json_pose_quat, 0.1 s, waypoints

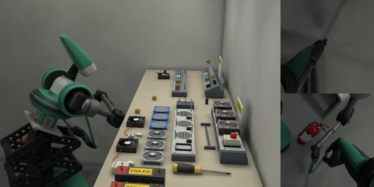R 350 243 598, 2 30 -95, -71 68 20, 4, tips 16 33 124, 16 60 125, 7 45 63, -10 43 56, -22 42 51. L 455 426 336, 89 46 -2, -1 7 100, 29, tips 55 -104 74, 27 -143 97, 5 -152 103, -17 -145 98, -40 -123 85. Base. Camera -389 -2006 1509, 44 84 -31, 88 -47 -1
{"right": {"position": [0.350, 0.243, 0.598], "rotation": [0.069, -0.378, 0.913, 0.137], "gripper": 0.004, "thumb": [0.016, 0.033, 0.124], "index": [0.016, 0.060, 0.125], "middle": [0.007, 0.045, 0.063], "ring": [-0.010, 0.043, 0.056], "little": [-0.022, 0.042, 0.051]}, "left": {"position": [0.455, 0.426, 0.336], "rotation": [0.382, 0.351, 0.624, 0.584], "gripper": 0.029, "thumb": [0.055, -0.104, 0.074], "index": [0.027, -0.143, 0.097], "middle": [0.005, -0.152, 0.103], "ring": [-0.017, -0.145, 0.098], "little": [-0.040, -0.123, 0.085]}, "base": [0.000, 0.000, 0.000]}

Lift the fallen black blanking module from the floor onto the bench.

{"right": {"position": [0.350, 0.243, 0.602], "rotation": [0.068, -0.378, 0.913, 0.137], "gripper": 0.000, "thumb": [0.017, 0.058, 0.114], "index": [0.020, 0.034, 0.113], "ring": [-0.011, 0.042, 0.056], "little": [-0.021, 0.042, 0.051]}, "left": {"position": [0.456, 0.426, 0.340], "rotation": [0.382, 0.351, 0.623, 0.585], "thumb": [0.056, -0.104, 0.074], "index": [0.027, -0.144, 0.097], "middle": [0.004, -0.154, 0.102], "ring": [-0.017, -0.144, 0.098]}, "base": [0.001, 0.000, 0.000]}
